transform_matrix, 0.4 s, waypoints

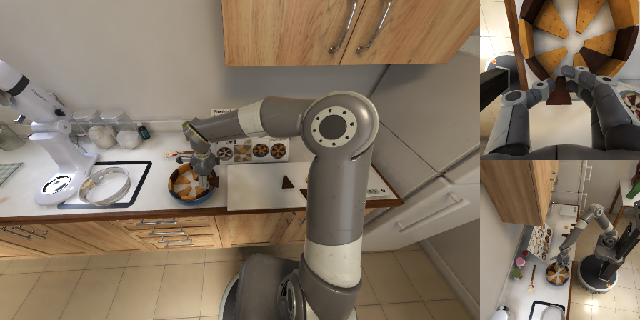R 418 405 92, 3 9 -100, 98 20 5, 20, tips 0 -21 175, 30 10 175, 0 23 178, -30 118 163. Base. Head 11 47. Camera 19 172 694, 67 13 -73, 18 -98 0
matrix: -0.205 0.978 0.031 0.418 0.976 0.202 0.087 0.405 0.079 0.048 -0.996 0.092; gripper: 0.020; thumb: 0.000 -0.021 0.175; index: 0.030 0.010 0.175; middle: 0.000 0.023 0.178; ring: -0.030 0.118 0.163
base: 0.000 0.000 0.000
head: 0.186 0.822

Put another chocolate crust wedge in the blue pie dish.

matrix: 0.073 0.995 0.074 0.430 0.991 -0.081 0.108 0.453 0.114 0.065 -0.991 0.090; gripper: 0.006; thumb: 0.000 -0.012 0.172; index: 0.030 0.011 0.175; middle: 0.000 0.008 0.174; ring: -0.030 0.117 0.164
base: 0.000 0.000 0.001
head: 0.170 0.815
